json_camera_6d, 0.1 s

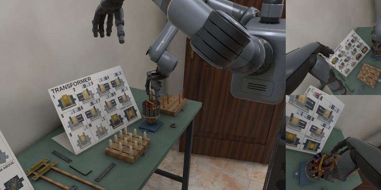R 51 -1 1261, 2 90 44, -41 -39 82, 40, tips 17 8 124, 27 84 125, 6 45 65, -13 42 58. L -99 -195 866, 0 91 42, 54 35 -76, 96, tips 17 13 122, 29 -106 123, 6 -107 125, -18 -107 121. Base. Camera 704, 0 -91 -42
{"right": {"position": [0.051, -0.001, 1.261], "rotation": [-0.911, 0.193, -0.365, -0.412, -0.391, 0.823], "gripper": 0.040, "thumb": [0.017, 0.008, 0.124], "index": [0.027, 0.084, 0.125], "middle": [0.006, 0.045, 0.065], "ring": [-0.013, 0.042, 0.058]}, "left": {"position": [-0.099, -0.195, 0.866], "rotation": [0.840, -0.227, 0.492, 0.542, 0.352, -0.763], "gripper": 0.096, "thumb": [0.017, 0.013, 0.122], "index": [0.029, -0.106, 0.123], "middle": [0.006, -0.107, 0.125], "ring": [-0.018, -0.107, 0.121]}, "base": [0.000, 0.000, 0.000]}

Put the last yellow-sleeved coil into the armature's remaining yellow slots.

{"right": {"position": [0.050, 0.012, 1.267], "rotation": [-0.911, 0.191, -0.366, -0.412, -0.392, 0.822], "gripper": 0.025, "thumb": [0.018, 0.014, 0.124], "index": [0.027, 0.078, 0.125], "middle": [0.006, 0.045, 0.065], "ring": [-0.013, 0.041, 0.059]}, "left": {"position": [-0.099, -0.195, 0.866], "rotation": [0.840, -0.227, 0.492, 0.542, 0.352, -0.763], "gripper": 0.096, "thumb": [0.017, 0.013, 0.122], "index": [0.029, -0.106, 0.123], "middle": [0.006, -0.107, 0.125], "ring": [-0.018, -0.107, 0.121]}, "base": [0.000, 0.000, 0.000]}
